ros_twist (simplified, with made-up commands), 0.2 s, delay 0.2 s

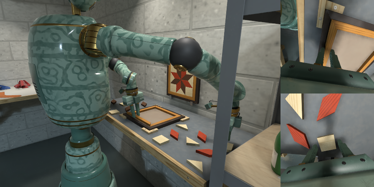R 423 -544 889, 0 0 -100, 95 32 0, 67. L 284 -97 899, 11 -7 -99, 99 0 11, 19. Base. Camera -226 -869 1275, 55 79 -26, 81 -58 -2

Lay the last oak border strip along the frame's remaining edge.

right_twist: {linear: {x: -0.003, y: 0.001, z: -0.008}, angular: {x: 0.00, y: 0.00, z: 0.00}}
right_gripper: {position: 0.067}
left_twist: {linear: {x: -0.011, y: -0.002, z: -0.009}, angular: {x: 0.00, y: 0.00, z: 0.00}}
left_gripper: {position: 0.016}
cmd_vel: {linear: {x: 0.000, y: 0.000}, angular: {z: 0.00}}
